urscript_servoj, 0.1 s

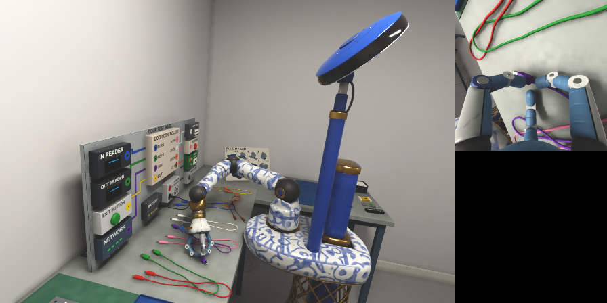R joints 37 83 81 118 116 -56 -49, 373 251 12, -27 46 -85, 42 -74 -53, 18, tips 0 -18 133, 14 8 132, -15 8 132. Torso joints 572. Base. Camera 137 1055 663, 19 -95 -24, -97 -22 8
servoj([0.6385, 1.4539, 1.4147, 2.0509, 2.0310, -0.9792, -0.8561])
rq_move(223)
set_thumb([0.000, -0.018, 0.133])
set_index([0.014, 0.008, 0.132])
set_middle([-0.015, 0.008, 0.132])
set_torso([0.572])
set_base([0.000, 0.000, 0.0000])

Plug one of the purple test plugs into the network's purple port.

servoj([0.6388, 1.4533, 1.4148, 2.0514, 2.0305, -0.9784, -0.8550])
rq_move(211)
set_thumb([0.000, -0.019, 0.133])
set_index([0.017, 0.010, 0.132])
set_middle([-0.018, 0.011, 0.133])
